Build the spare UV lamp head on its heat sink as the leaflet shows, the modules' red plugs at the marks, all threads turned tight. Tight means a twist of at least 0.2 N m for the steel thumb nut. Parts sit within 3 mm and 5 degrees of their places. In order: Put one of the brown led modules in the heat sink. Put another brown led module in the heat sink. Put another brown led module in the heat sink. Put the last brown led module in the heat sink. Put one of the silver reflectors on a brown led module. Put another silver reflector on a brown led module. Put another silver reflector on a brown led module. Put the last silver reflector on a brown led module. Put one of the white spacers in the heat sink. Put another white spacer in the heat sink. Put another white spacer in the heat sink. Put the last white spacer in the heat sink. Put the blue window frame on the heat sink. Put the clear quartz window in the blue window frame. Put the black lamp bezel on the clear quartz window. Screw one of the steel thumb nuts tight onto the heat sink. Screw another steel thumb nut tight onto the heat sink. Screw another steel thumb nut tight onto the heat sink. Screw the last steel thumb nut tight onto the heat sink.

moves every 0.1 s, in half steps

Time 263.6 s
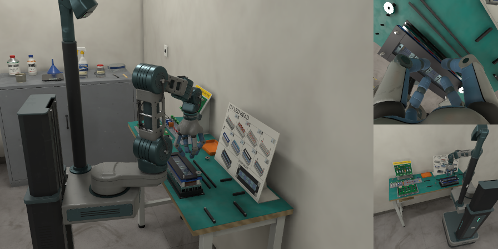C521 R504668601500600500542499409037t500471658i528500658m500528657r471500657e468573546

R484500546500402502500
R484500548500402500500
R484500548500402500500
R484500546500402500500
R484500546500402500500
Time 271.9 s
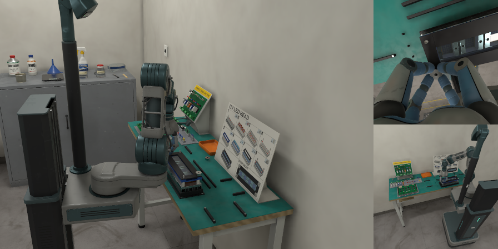C521 R479676620500600500432500427017t500483656i518500657m500520656r481500656e471575558

R498504498500590500500t500516492i472502483m499471482r529502482
R496504499500606502500i472502483m499471482r529502482
R496504500500612502500i472502483m499471482r529502482
R496504500500614500500i472502482m499471482r529502481
R496504500500614500500i472502482m499471482r529502481
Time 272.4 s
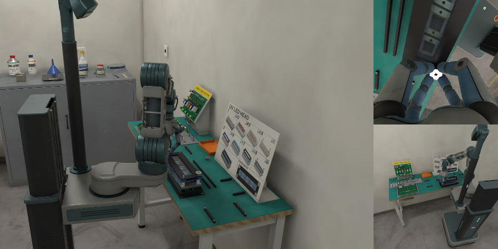C521 R478676620500600500401500515017t500483656i517500657m500519656r481500656e471575558

R496504500500614500500i472502482m499471482r529502481
R496504502500614502500i472502483m499471482r529502482
R498504502500614502500i472502483m499471482r529502482
R498504502500614502500i472502482m499472482r529502481e504508501
R498504502500614500500i472502482m499471482r529502481
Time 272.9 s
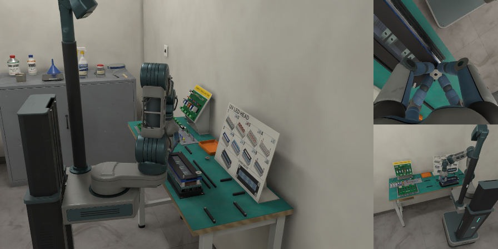C521 R478676620500600500463500593017t500483656i517500657m500519656r481500656e471575558

R498504502500612500500i472502482m499472482r529502481
R500504502500612502500i472502482m499471481r529502481
R500504502500614502500i472502483m499471482r529502482
R500504502500614500500i472502483m499471482r529502482
R500504502500614500500i472502482m499471481r529502481
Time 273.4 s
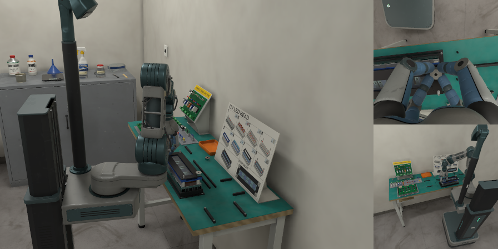C521 R478676620500600499559500580017t500483656i517500657m500519656r481500656e471575558

R500504502502614500500i472502483m499471482r529502482
R500504500502614500500i472502483m499471482r529502482
R502504500500614500500i472502483m499471482r529502482
R502504500500614500500i472502482m499471481r529502481
R502504500500614500500i472502482m499471481r529502481
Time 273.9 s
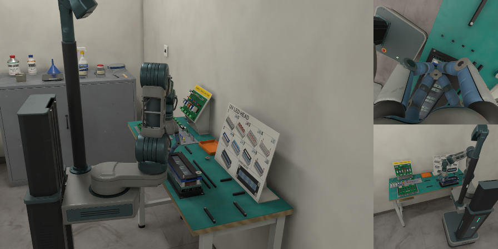C521 R478676620500600500600500491017t500483656i517500657m500519656r481500656e471575558

R500504498500616500500i472502482m499471481r529502481
R500504498500616500500i472502482m499471481r529502481
R500502498500614500500i472502482m499471481r529502481
R500502498500588500500i472502482m499471481r529502481
R500504498500546500500i472502482m499471481r529502481
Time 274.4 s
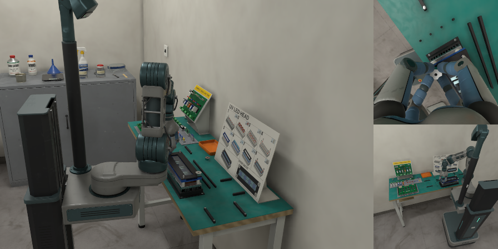C521 R478676620500600500554500416017t500483656i518500657m500519656r481500656e471574559

Ri472502482m499471481r529502481
Ri472502482m499471481r529502481
Ri472502482m499471481r529502481
Rt500512494i478502488m499478487r523502487
R500502498498494500500t500504498i492501496m500492496r508501496
R500502498498482500500t500499500i501500500m500501500r499500500
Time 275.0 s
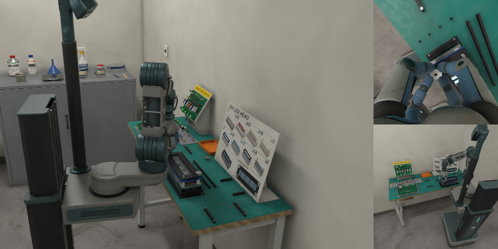C521 R478676620500600500555500416019t500482656i518500657m500520656r480500657e471574559

R498504498500444500500t500497500i503500500m500503500r497500500
R500504496500406500500t500496500i503500500m500503500r497500500
R500502498500386500500
R500500500500384500500
R500500500500384500500m500498500
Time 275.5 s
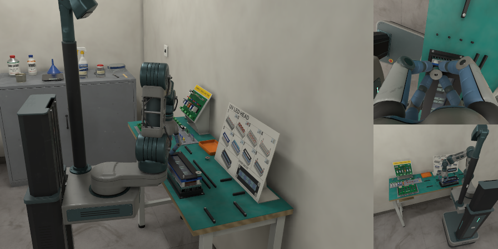C521 R478677620500600500599500489026t500478656i522500657m500524656r477500657e471574558

R500500500500384500500t500498500i502500500m500499500r499500500
R500500500500384498500i503500500m500501500
R500500500500384498500
R500500500500384500500t500499501m500502501r499500501
R500500500498384500500t500499501
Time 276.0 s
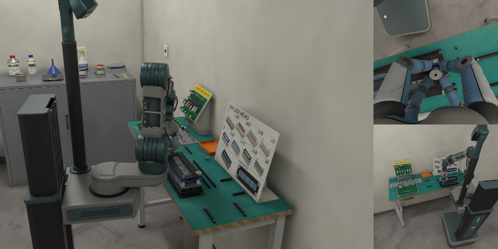C521 R478677620500600500558500582029t500476657i524500657m500524657r476500657e471575558

R500500500500384500500
R500500500500384500500r499500500
R500500500500384498500
R500500500500384498500
R500500500500384500500
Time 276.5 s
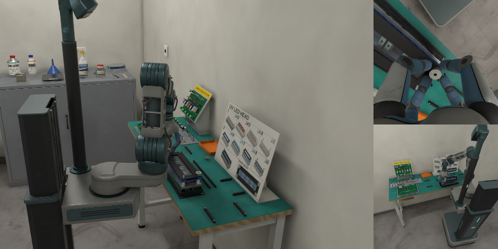C521 R478677620500600500457500590030t500475657i525500657m500525657r475500657e471575558

R500500500500384500500
R500500500500384500500
R500500500500384498500
R500500500500384498500
R500500500500384500500
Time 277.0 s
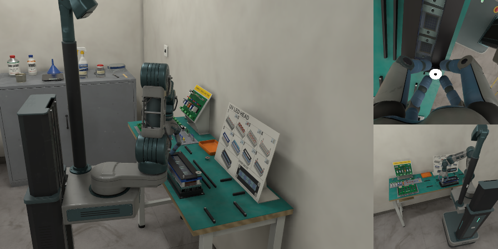C521 R478677620500600500400500506030t500475657i525500657m500525657r475500657e471575558

R500500500500384500500
R500500500500384500500
R500500500500384500500
R500500500500392500500
R500500500502432500500
